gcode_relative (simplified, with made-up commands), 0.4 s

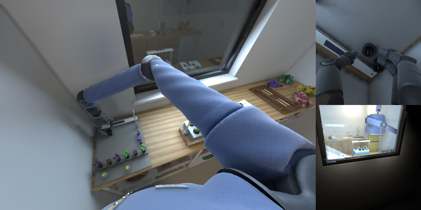R 674 289 91, 0 -1 -100, -70 72 0, 55, tips 0 -40 177, 15 38 178, -15 38 178. Base. Camera 136 -17 889, 66 -14 -74, -21 -98 0

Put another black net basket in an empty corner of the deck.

G91 G1 X0.9 Y-1.8 Z-0.7 A0.0 B0.0 C0.0 S55.1
